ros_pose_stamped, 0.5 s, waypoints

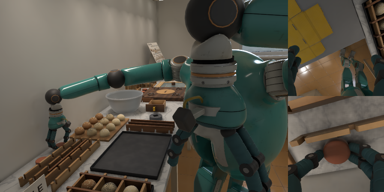R 602 -451 874, 2 -5 -100, 84 54 -1, 43, tips 0 -30 145, 12 30 147, -12 30 147. L 478 351 1119, 0 1 -100, 21 -98 -1, 126, tips 0 75 145, 12 -74 147, -12 -74 147. Base. Camera 702 546 1327, -48 -84 -26, -86 51 -6
right_pose: {position: {x: 0.6020, y: -0.4507, z: 0.8743}, orientation: {x: 0.482, y: 0.876, z: -0.018, w: 0.022}}
right_gripper: {position: 0.0431}
right_thumb: {thumb_x: 0.0000, thumb_y: -0.0301, thumb_z: 0.1450}
right_index: {index_x: 0.0115, index_y: 0.0303, index_z: 0.1466}
right_middle: {middle_x: -0.0115, middle_y: 0.0300, middle_z: 0.1466}
left_pose: {position: {x: 0.4783, y: 0.3507, z: 1.1188}, orientation: {x: -0.994, y: -0.108, z: 0.002, w: 0.004}}
left_gripper: {position: 0.1261}
left_thumb: {thumb_x: 0.0000, thumb_y: 0.0751, thumb_z: 0.1454}
left_index: {index_x: 0.0115, index_y: -0.0741, index_z: 0.1465}
left_middle: {middle_x: -0.0115, middle_y: -0.0741, middle_z: 0.1465}
base: {forward: 0.0000, left: 0.0000, turn_left: 0.000}

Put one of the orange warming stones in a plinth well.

right_pose: {position: {x: 0.5982, y: -0.4443, z: 0.9136}, orientation: {x: 0.482, y: 0.876, z: -0.018, w: 0.022}}
right_gripper: {position: 0.0285}
right_thumb: {thumb_x: 0.0000, thumb_y: -0.0148, thumb_z: 0.1408}
right_index: {index_x: 0.0115, index_y: 0.0179, index_z: 0.1437}
right_middle: {middle_x: -0.0115, middle_y: 0.0171, middle_z: 0.1437}
left_pose: {position: {x: 0.4783, y: 0.3508, z: 1.1189}, orientation: {x: -0.994, y: -0.108, z: 0.002, w: 0.004}}
